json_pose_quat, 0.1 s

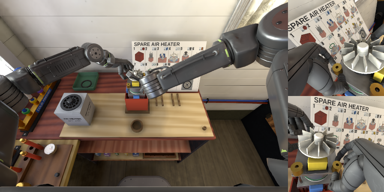R 510 6 1004, 22 40 -89, 88 -48 0, 12, tips 9 23 89, 16 57 93, 6 38 53, -8 34 48, -18 33 44. L 577 73 1002, -26 -37 -89, -83 55 2, 13, tips 19 -21 92, 14 -57 92, 5 -37 54, -8 -35 48, -18 -34 43. Base. Head 0 53. Camera 129 2 1432, 60 0 -80, 0 -100 0
{"right": {"position": [0.510, 0.006, 1.004], "rotation": [0.122, -0.837, -0.493, -0.202], "gripper": 0.012, "thumb": [0.009, 0.023, 0.089], "index": [0.016, 0.057, 0.093], "middle": [0.006, 0.038, 0.053], "ring": [-0.008, 0.034, 0.048], "little": [-0.018, 0.033, 0.044]}, "left": {"position": [0.577, 0.073, 1.002], "rotation": [0.209, 0.463, -0.855, 0.102], "gripper": 0.013, "thumb": [0.019, -0.021, 0.092], "index": [0.014, -0.057, 0.092], "middle": [0.005, -0.037, 0.054], "ring": [-0.008, -0.035, 0.048], "little": [-0.018, -0.034, 0.043]}, "base": [0.000, 0.000, 0.000], "head": [-0.001, 0.918]}

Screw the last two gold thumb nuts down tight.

{"right": {"position": [0.508, 0.005, 1.005], "rotation": [0.160, -0.724, -0.647, -0.180], "gripper": 0.013, "thumb": [0.010, 0.022, 0.089], "index": [0.015, 0.058, 0.092], "middle": [0.006, 0.037, 0.055], "ring": [-0.008, 0.034, 0.050], "little": [-0.017, 0.033, 0.045]}, "left": {"position": [0.575, 0.069, 1.005], "rotation": [0.183, 0.632, -0.737, 0.153], "thumb": [0.015, -0.021, 0.091], "index": [0.015, -0.057, 0.092], "middle": [0.005, -0.036, 0.060], "ring": [-0.008, -0.034, 0.052], "little": [-0.018, -0.034, 0.046]}}
